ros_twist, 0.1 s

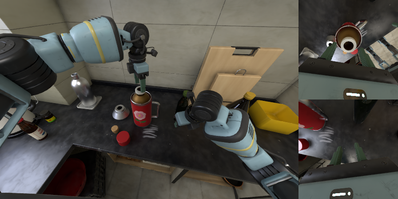R 468 -136 156, 32 10 -94, 27 -96 -1, 38. L 590 68 288, 0 0 -100, -89 -46 0, 71. Base. Head 3 43. Camera 192 4 567, 73 3 -68, 5 -100 0

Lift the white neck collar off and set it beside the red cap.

right_twist: {linear: {x: 0.000, y: 0.000, z: 0.000}, angular: {x: 0.00, y: 0.00, z: 0.00}}
right_gripper: {position: 0.038}
left_twist: {linear: {x: -0.002, y: 0.000, z: -0.063}, angular: {x: 0.00, y: 0.00, z: 0.00}}
left_gripper: {position: 0.071}
cmd_vel: {linear: {x: 0.000, y: 0.000}, angular: {z: 0.00}}
head: {pan: 0.00, tilt: 0.00}
